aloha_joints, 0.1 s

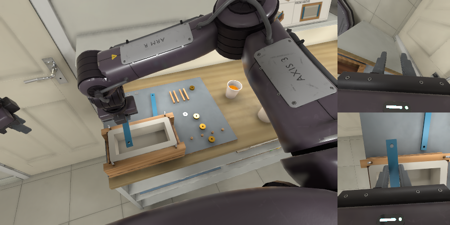R joints 103 3 -109 91 -72 -5 -3, 496 45 163, 30 -2 -95, 2 -100 3, 21. L joints 109 63 -112 95 -77 3 63, 528 361 199, 17 0 -99, 85 51 14, 32. Torso joints 819. Base. Head -16 54. Camera 127 -17 660, 56 -16 -81, -28 -96 0
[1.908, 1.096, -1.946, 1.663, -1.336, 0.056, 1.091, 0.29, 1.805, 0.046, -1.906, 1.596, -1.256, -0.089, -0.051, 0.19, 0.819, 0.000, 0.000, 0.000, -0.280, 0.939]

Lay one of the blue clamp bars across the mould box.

[1.909, 1.096, -1.946, 1.664, -1.337, 0.056, 1.092, 0.29, 1.767, -0.061, -1.887, 1.509, -1.265, -0.073, -0.016, 0.00, 0.819, 0.000, 0.000, 0.000, -0.280, 0.939]
